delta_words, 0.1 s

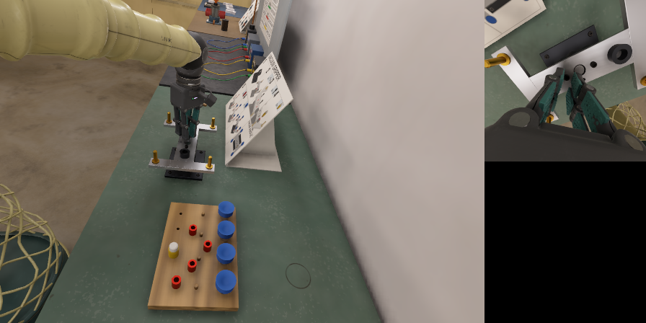R -96 433 651, -1 100 -1, -65 -1 -76, 16. Camera 1390, 11 62 77, 99 -17 0

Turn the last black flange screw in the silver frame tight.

R left 3 near 4 ccw 27
